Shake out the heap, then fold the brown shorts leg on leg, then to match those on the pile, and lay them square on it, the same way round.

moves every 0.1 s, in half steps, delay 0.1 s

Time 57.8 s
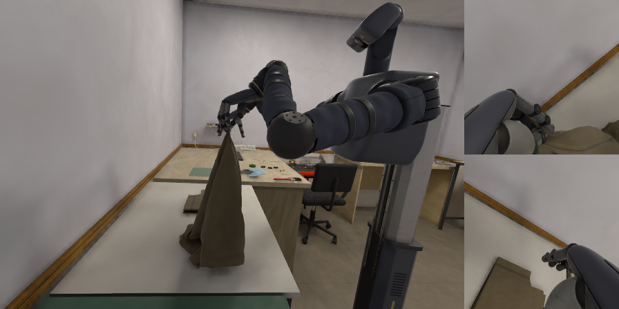C511 R500529516500600500401500511096t515488623i521606624m504606625r487607622l472604602e577522558 L497511427485599500599515499000t514450620i526447625m502445626r487452622l472450609e527504356

L499450506499502503500e493438490
L499462503e497450492
L498476501501502502500e500466490
L500486500e502478492
L500494500e501490494
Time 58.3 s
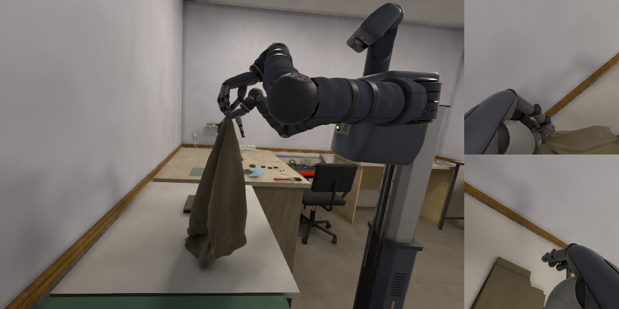C511 R500529516500600500401500511096t515488623i521606624m504606625r487607622l472604602e577522558 L497501428483599501598517497000t514450620i526447625m502445626r487452622l472450609e527492353

hold
hold
L503498501
hold
hold
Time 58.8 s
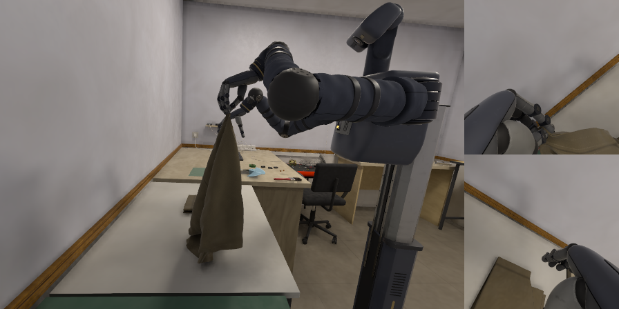C511 R500529516500600500401500511096t515488623i521606624m504606625r487607622l472604602e578522558 L497500428483599501598517497000t514450620i526447625m502445626r487452622l472450609e527491353

hold
hold
hold
hold
hold
